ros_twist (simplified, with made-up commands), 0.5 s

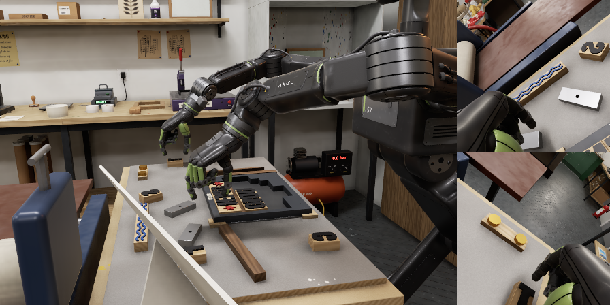R 608 -345 64, 0 1 -100, 100 -2 0, 34, tips 15 13 124, 15 80 125, 6 44 74, -10 40 66, -21 39 59. L 558 118 86, -1 0 -100, -100 1 1, 34, tips 15 -13 124, 15 -80 126, 6 -44 74, -10 -40 66, -22 -39 60. Base. Camera 656 906 386, -17 -95 -26, -98 18 -2

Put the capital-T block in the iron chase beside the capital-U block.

right_twist: {linear: {x: 0.002, y: -0.004, z: -0.001}, angular: {x: 0.00, y: 0.00, z: 0.00}}
right_gripper: {position: 0.034}
right_thumb: {thumb_x: 0.000, thumb_y: 0.000, thumb_z: 0.000}
right_index: {index_x: 0.000, index_y: 0.000, index_z: 0.000}
right_middle: {middle_x: 0.000, middle_y: 0.000, middle_z: 0.000}
right_ring: {ring_x: 0.000, ring_y: 0.000, ring_z: 0.000}
right_little: {little_x: 0.000, little_y: 0.000, little_z: 0.000}
left_twist: {linear: {x: 0.000, y: 0.000, z: 0.000}, angular: {x: 0.00, y: 0.00, z: 0.00}}
left_gripper: {position: 0.034}
left_thumb: {thumb_x: 0.000, thumb_y: 0.000, thumb_z: 0.000}
left_index: {index_x: 0.000, index_y: 0.000, index_z: 0.000}
left_middle: {middle_x: 0.000, middle_y: 0.000, middle_z: 0.000}
left_ring: {ring_x: 0.000, ring_y: 0.000, ring_z: 0.000}
left_little: {little_x: 0.000, little_y: 0.000, little_z: 0.000}
cmd_vel: {linear: {x: 0.000, y: 0.000}, angular: {z: 0.000}}
